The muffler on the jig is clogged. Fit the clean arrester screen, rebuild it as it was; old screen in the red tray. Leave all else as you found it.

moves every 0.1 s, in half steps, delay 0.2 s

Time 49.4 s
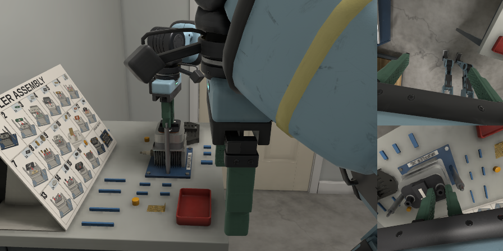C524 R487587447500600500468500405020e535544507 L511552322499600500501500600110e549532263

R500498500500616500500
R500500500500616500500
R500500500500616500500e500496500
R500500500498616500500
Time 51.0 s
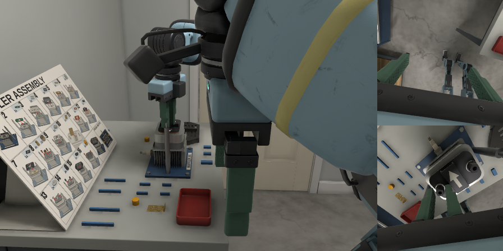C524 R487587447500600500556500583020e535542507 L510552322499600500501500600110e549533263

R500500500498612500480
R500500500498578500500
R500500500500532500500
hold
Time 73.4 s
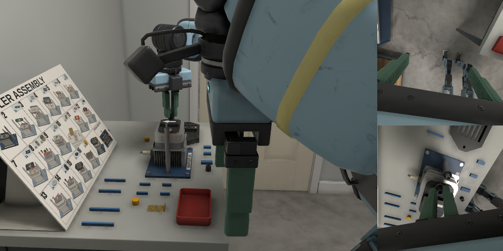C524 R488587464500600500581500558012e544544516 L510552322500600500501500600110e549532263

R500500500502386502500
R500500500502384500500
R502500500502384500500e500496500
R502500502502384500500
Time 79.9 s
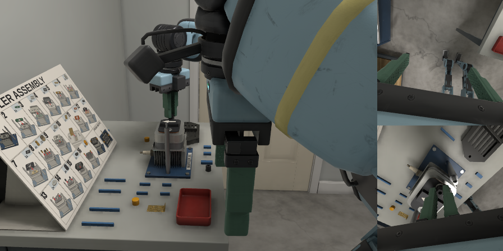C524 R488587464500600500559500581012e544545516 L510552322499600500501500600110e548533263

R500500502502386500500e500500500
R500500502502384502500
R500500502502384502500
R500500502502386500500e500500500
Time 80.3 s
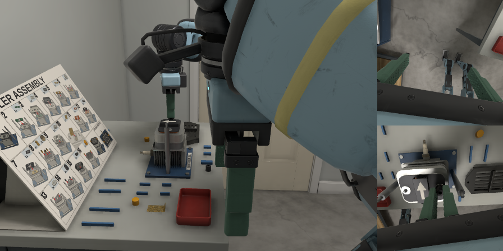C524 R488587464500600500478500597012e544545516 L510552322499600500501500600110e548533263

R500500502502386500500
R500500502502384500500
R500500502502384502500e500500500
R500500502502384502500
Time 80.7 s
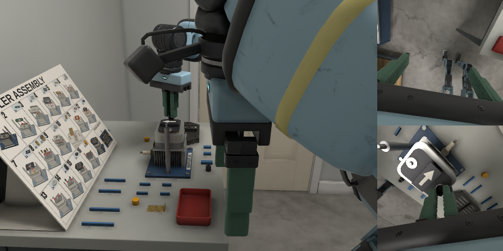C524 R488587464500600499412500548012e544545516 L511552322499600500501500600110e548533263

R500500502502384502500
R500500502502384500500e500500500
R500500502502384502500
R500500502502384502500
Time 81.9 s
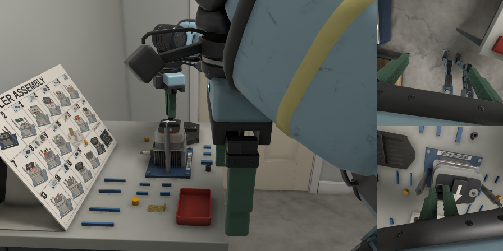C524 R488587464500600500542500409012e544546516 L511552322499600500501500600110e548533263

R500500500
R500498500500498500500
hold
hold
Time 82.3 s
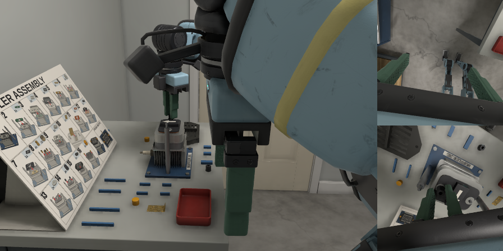C524 R488588464500600500559500419020e543546516 L510552322499600500501500600110e548533264

hold
hold
R500500500500548500500
R500500500500596500500e500496500
R500500500498614500500
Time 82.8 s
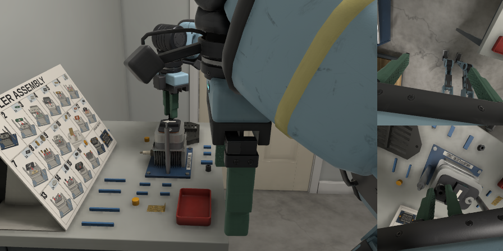C524 R488587464500600500556500417020e543546516 L511552322499600500501500600110e548533263

R500500500498616500500
R500502500500616500500e500496500
R500500500500614500500
R500498500500614500500
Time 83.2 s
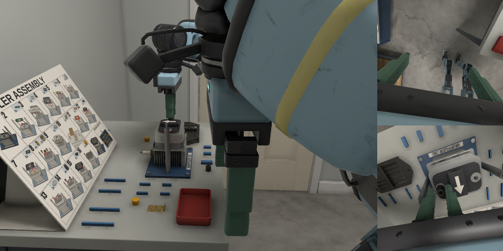C524 R488587464500600500476500403020e544546517 L511552322499600500501500600110e548533263

R500500500500616500500e500498500
R500500500500616500500
R500500500498614500500
R500502500498616500500e502496500
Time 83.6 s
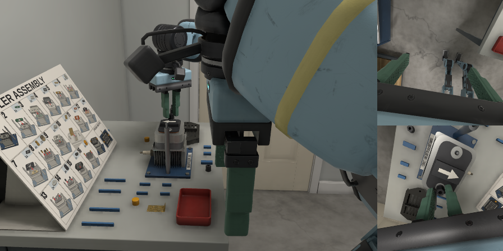C524 R488587464500600500411500454020e544546516 L511552322499600500501500600110e548533263

R500500500498616500500
R500498500498616500500
R500504500498614498500e498500500
R500500500500614498500
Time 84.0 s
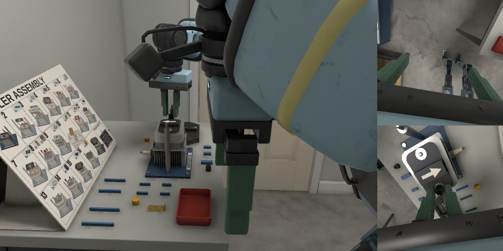C524 R488587464499600500407500537020e544545517 L511552322499600500501500600110e549532263

R500498500500616500500
R500496498500616500500e502492500
R500502500498614500500
R498500500498614500500
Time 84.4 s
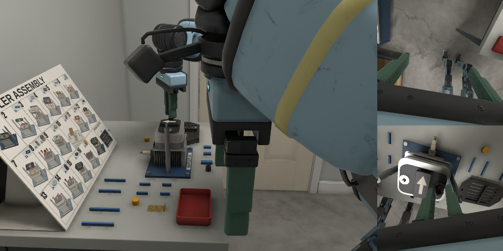C524 R488587464500600500467500594020e544545516 L510552322499600500501500600110e548533264

R500502500498614498500
R500500500500616500500e500496500
R500500500500616500500
R500500500498616500500
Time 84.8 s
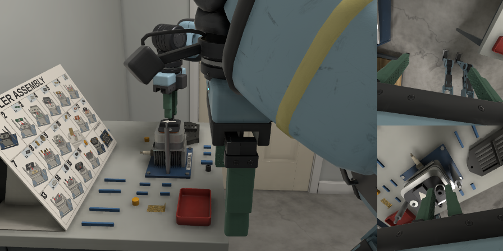C524 R488587464500600500549500587020e544545516 L510552322499600500501500600110e549532263

R500500500498616500500e502496502
R500500500500612500480
R500498500500576500500
R500500500500532500500
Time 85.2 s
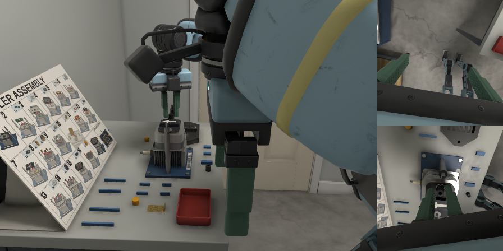C524 R488588464500600500598500520020e544544517 L510552322499600500501500600110e549532263

R500500500
hold
hold
R500500500500452500500
R500500500500404500500e500498500
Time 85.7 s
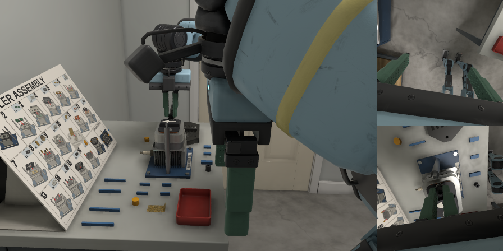C524 R488587464500600500600500496012e544544516 L510552322499600500501500600110e549532263

R500500500500386500500
R500500500500386500500
R500500500502384500500
R500500500502384500500e500498500
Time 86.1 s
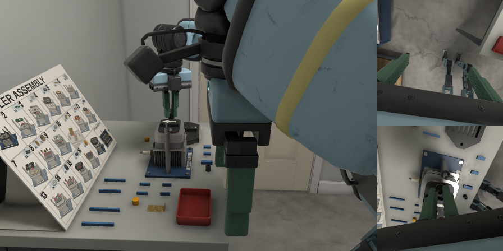C524 R488587464500600500587500549012e544544517 L510552322499600500501500600110e549533263

R500500500502384500500
R500500500500384500500
R500500502500384500500
R502500502502386500500e502498502
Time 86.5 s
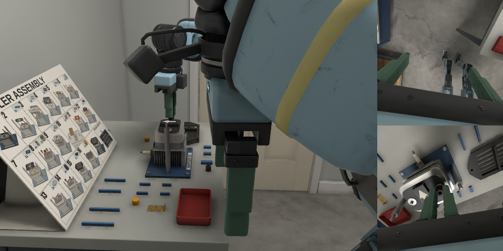C524 R488587464500600500520500598012e544544516 L511552322499600500501500600110e549533263

R500500502502386502500
R500500502502384502500
R500500502502384500500e500500500
R500502502502384500500
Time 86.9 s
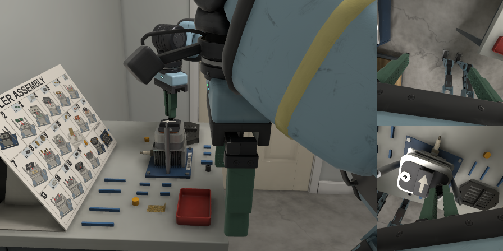C524 R488587464500600500439500579012e544545516 L510552322499600500501500600110e548533263

R500502502502384502500
R500502502502386502500e500500500
R500502502502386502500
R500502502502384502500
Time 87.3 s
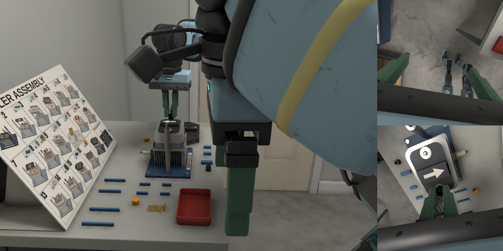C524 R488587464500600499400500506012e544546516 L511552322499600500501500600110e548533263

R500502502502384502500e500500500
R500502502502384500500
R498502502502384500500
R498502502500384500500e500500500
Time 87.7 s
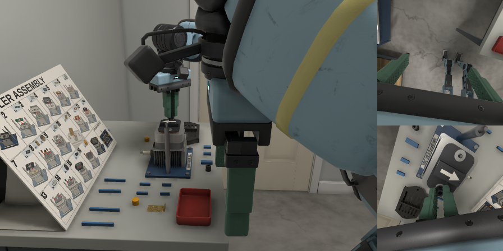C524 R488587464500600500430500429012e544546516 L511552322499600500501500600110e548533263

R498502502500386502500
R498502502502394502500
R498502502500406502500
R498502500500432500500
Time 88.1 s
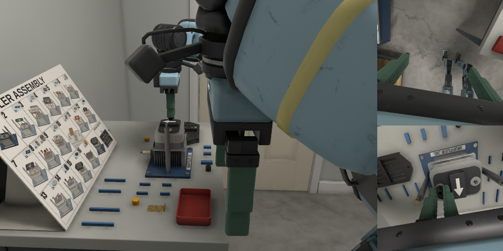C524 R488587464500600500508500400012e544546516 L511552322499600500501500600110e548533263

R498502500500458500515e500496500
R498502500500480500508
hold
hold
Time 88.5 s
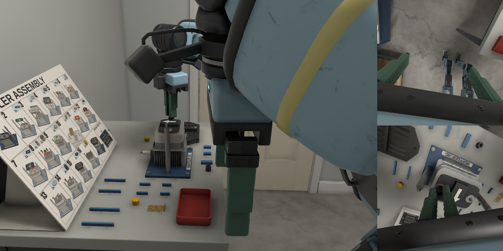C524 R488587464500600500557500418018e543546516 L511552322499600500501500600110e548533263

hold
hold
R500500500500546500500
R500500500500594500500
R502500500500614500500e502496502
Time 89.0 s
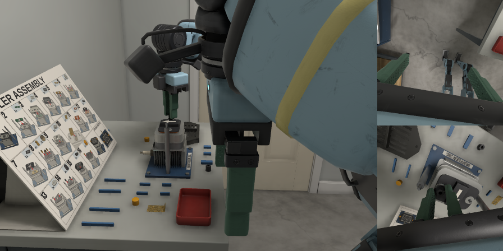C524 R488587464500600500559500419020e543546516 L511552322499600500501500600110e548533263

R502500500500614500500
R500500500500614500500
R498500500498616500500
R500500500498616500500e502496502
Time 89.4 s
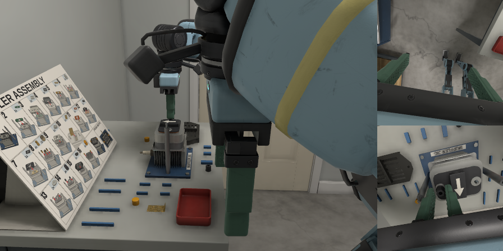C524 R488587464500600500487500401020e544546516 L511552322499600500501500600110e548533263

R500500500500616500500
R500500500500616500500
R500500500498614500500e500498500
R500500500498614500500
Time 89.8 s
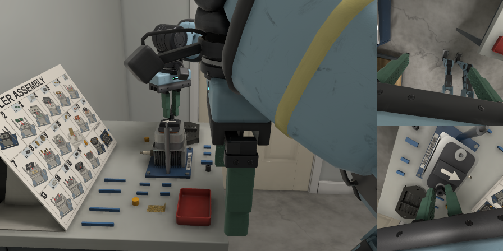C524 R488587464500600500416500445020e544545516 L511552322499600500501500600110e548533263

R500500500500616500500
R500500500500616498500e498496498
R500500500498614498500
R500500500498616500500
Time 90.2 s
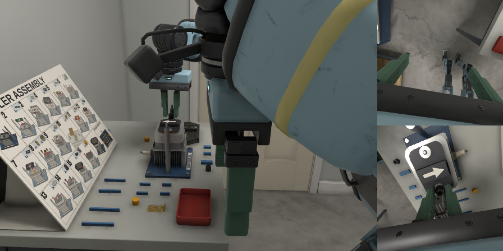C524 R488587464500600500404500527020e544546516 L511552322499600500501500600110e548533263

R500500500500616500500e500498500
R500500500500616500500
R500500500498616500500e502492500
R500500500498614500500
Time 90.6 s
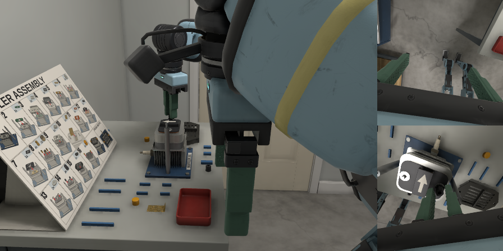C524 R488587464500600500457500590020e544545516 L511552322499600500501500600110e548533263

R500500500498614500500
R500504500500616498500
R500498500500616500500e500496500
R500500500500616500500
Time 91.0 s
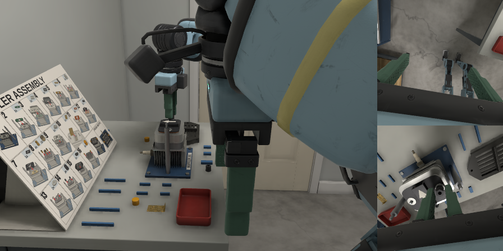C524 R488588464500600500539500592020e544544516 L511552322500600500501500600110e549532263

R500500500498616500500
R500500500498612500480e502496502
R500500500500576500500
R500500500500532500500
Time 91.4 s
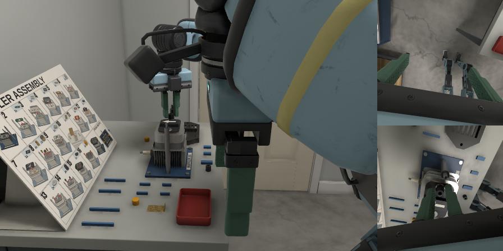C524 R488588464500600500595500530020e544544516 L511552322499600500501500600110e549532263

hold
hold
hold
R500500500500452500500
